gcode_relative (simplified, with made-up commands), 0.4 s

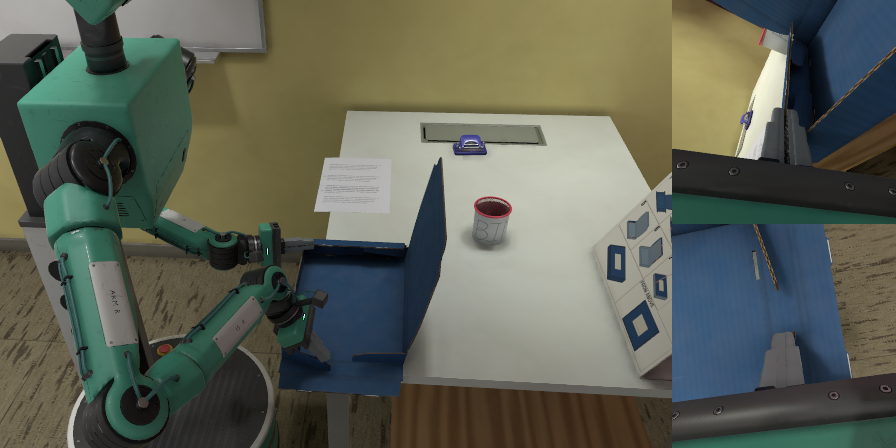R 469 -227 40, 52 -1 -85, -1 -100 1, 0. L 399 117 55, 94 33 -10, -1 -27 -96, 2. Base. Camera 591 -1124 1030, -8 80 -59, 100 8 -2

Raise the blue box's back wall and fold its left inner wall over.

T1 G91 G1 X3.3 Y2.5 Z-4.1 A0.3 B3.5 C0.1 S0.0
T2 G91 G1 X-0.3 Y0.1 Z0.2 A0.0 B0.0 C0.0 S0.0
